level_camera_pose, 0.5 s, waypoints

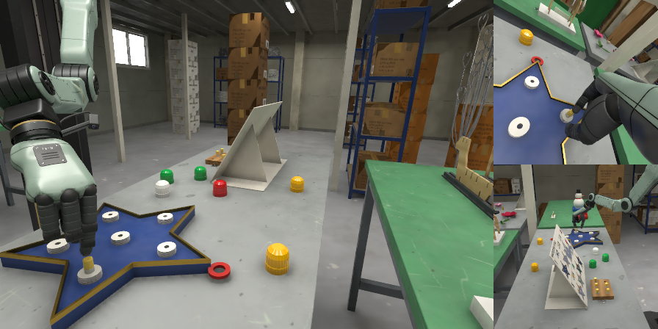R -264 247 387, 0 100 0, 72 0 -69, 13, tips 19 34 149, 20 80 150, 7 52 90, -14 48 79. Base. Camera 330, 1 28 96, 100 -3 0
R434562347500600500572500431013t500500500i500500500m500500500r500500500 B500500500

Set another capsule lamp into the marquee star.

R437557360500600500571500430013
